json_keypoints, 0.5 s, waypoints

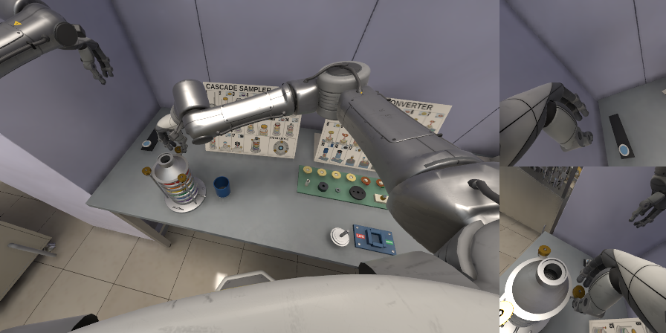R 584 164 1011, 1 0 -100, 56 83 0, 30, tips 15 27 134, 26 74 135, 7 74 135, -11 44 70. L 819 376 1150, 0 0 -100, -100 3 0, 30, tips 15 -27 134, 25 -73 135, 6 -74 135, -11 -44 71. Base. Camera 130 -9 1483, 58 -10 -81, -16 -99 0
{"right": {"points": [583.2, 163.7, 1131.2, 570.4, 142.6, 1011.1, 598.4, 184.5, 1011.4], "thumb": [14.7, 27.2, 134.2], "index": [25.7, 73.9, 135.5], "middle": [6.7, 73.9, 135.4], "ring": [-10.6, 43.6, 70.5]}, "left": {"points": [819.0, 376.1, 1270.1, 793.8, 377.3, 1150.2, 843.7, 375.7, 1150.1], "thumb": [14.8, -27.5, 134.1], "index": [25.4, -73.4, 135.3], "middle": [6.4, -73.8, 135.4], "ring": [-10.6, -43.5, 71.2]}, "base": [0.0, 0.0, 0.000]}

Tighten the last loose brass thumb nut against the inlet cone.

{"right": {"points": [583.9, 164.0, 1131.3, 573.4, 141.6, 1011.3, 596.3, 185.6, 1011.3], "thumb": [14.8, 28.3, 134.3], "index": [25.6, 72.8, 135.5], "middle": [6.8, 74.0, 135.5], "ring": [-10.6, 43.5, 71.2]}, "left": {"points": [819.0, 376.4, 1270.0, 793.6, 377.7, 1150.1, 843.7, 376.0, 1150.0], "thumb": [14.7, -27.5, 134.3], "index": [25.9, -73.5, 135.3], "middle": [6.5, -73.8, 135.4], "ring": [-10.6, -43.5, 71.3]}, "base": [0.2, 0.0, 0.000]}
